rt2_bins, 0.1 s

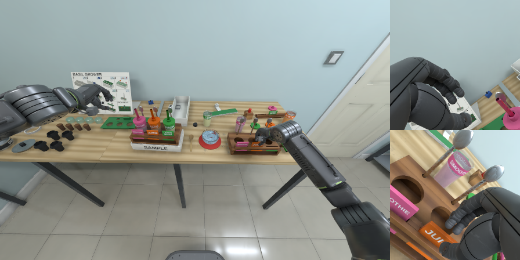R 585 -328 98, 4 -4 -100, 100 -1 4, 17, tips 12 24 104, 20 54 105, 5 54 105, -9 34 55, -18 33 50. L 548 320 346, 52 -1 -86, -86 -1 -52, 20, tips 12 -23 105, 20 -56 105, 5 -56 105, -8 -34 56, -18 -33 50. Base. Head 0 43. Camera 136 0 599, 73 0 -68, 0 -100 0

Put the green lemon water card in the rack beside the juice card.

0 133 127 142 128 130 130 186 128 128 128 128 128 128 128 128 128 128 128 128 128 128 128 128 128 128 128 128 128 189 128 128 128 128 128 128 128 128 128 128 128 128 128 128 128 128 128 128 128 128
